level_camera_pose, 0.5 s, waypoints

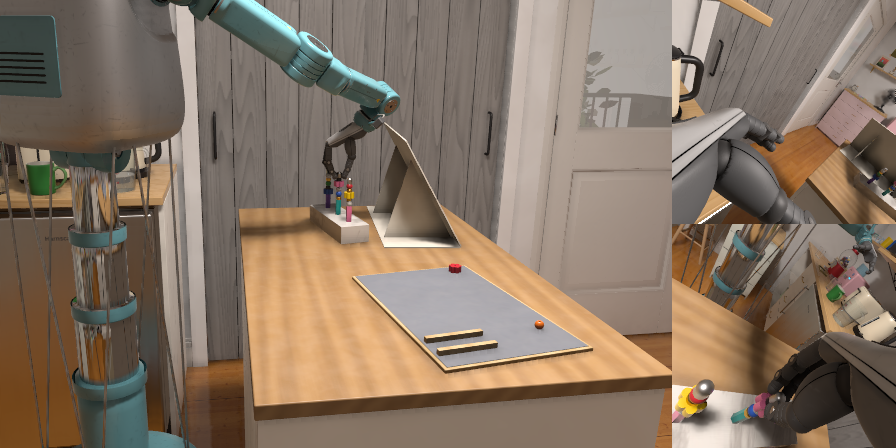R 15 306 1602, 0 100 1, -98 0 18, 8, tips 15 35 125, 24 58 126, 7 58 125. L -676 164 1769, 85 37 -38, -36 -12 -93, 96, tips 15 12 123, 21 -106 124, 4 -106 125. Base. Camera 463, 0 27 96, 100 -2 0
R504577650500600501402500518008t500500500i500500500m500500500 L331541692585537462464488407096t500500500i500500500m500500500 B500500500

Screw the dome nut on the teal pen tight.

R504577650501600500429500570000t501512496i498493497m499494497
